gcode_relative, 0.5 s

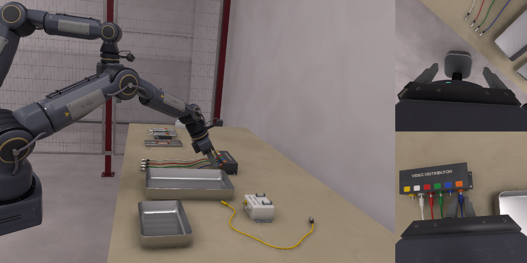R 760 -266 34, 44 -25 -86, -56 -83 -5, 15. L 446 -16 270, 0 0 -100, 0 -100 0, 110. Camera -131 -1063 434, 68 69 -23, 72 -69 8

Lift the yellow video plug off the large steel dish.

T1 G91 G1 X-39.0 Y3.0 Z62.3 A0.1 B0.5 C9.0 S24.4
T2 G91 G1 X0.2 Y0.2 Z0.1
